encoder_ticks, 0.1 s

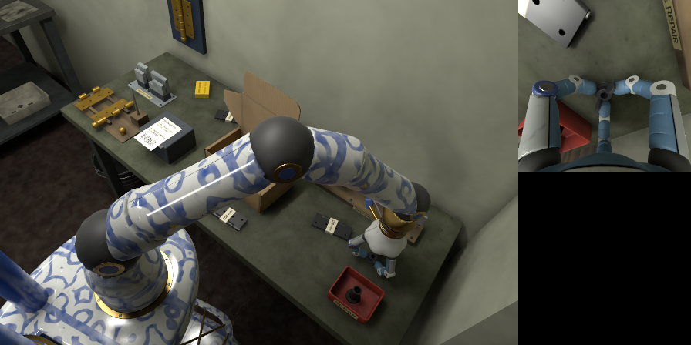R joints 54 50 -1 80 1 49 24, 376 -454 5, 0 0 -100, 17 -98 0, 26, tips 0 -22 132, 18 10 133, -18 10 132. Torso joints 511. Base. Camera -105 -333 810, 58 24 -78, 42 -91 4
2666,2620,2033,2960,2063,2610,2320,26,0,-22,132,18,10,133,-18,10,132,511,0,0,2048

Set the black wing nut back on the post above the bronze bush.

2663,2605,2029,2959,2066,2627,2330,11,0,-16,129,8,5,127,-9,5,127,511,0,0,2048
